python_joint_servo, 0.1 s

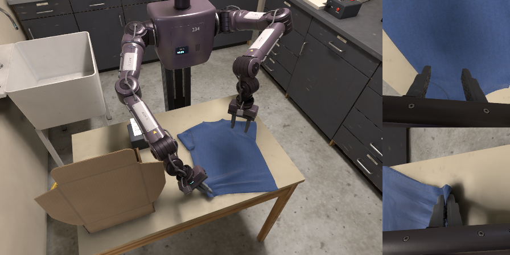R joints 75 23 -87 40 -47 22 110, 723 -123 821, 32 58 -74, 11 -80 -58, 3. L joints 111 22 -112 86 -73 18 109, 549 87 947, 7 -4 -100, -71 -70 -2, 49. Torso joints 682. Base. Camera 1176 -356 1759, -63 23 -74, 33 94 0
right.servo_j([1.302, 0.402, -1.512, 0.694, -0.814, 0.392, 1.912])
right.gripper.move(0.003)
left.servo_j([1.942, 0.378, -1.957, 1.504, -1.274, 0.309, 1.899])
left.gripper.move(0.049)
torso.move(0.682)
base.move(0.000, 0.000, 0.000)

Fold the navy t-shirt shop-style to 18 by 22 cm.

right.servo_j([1.301, 0.400, -1.513, 0.689, -0.811, 0.394, 1.911])
right.gripper.move(0.005)
left.servo_j([1.993, 0.399, -1.973, 1.640, -1.237, 0.356, 2.146])
torso.move(0.684)
